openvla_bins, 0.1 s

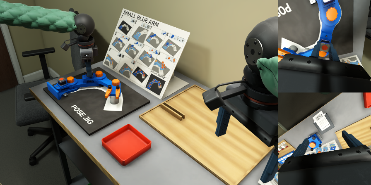R 192 108 477, -1 82 58, -42 -53 74, 110. L -217 -93 1116, 0 81 58, -19 -57 80, 27. Base. Camera 663, 1 -81 -58

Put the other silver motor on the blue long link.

128 128 128 128 128 128 255 128 130 129 128 128 128 1 128 128 128
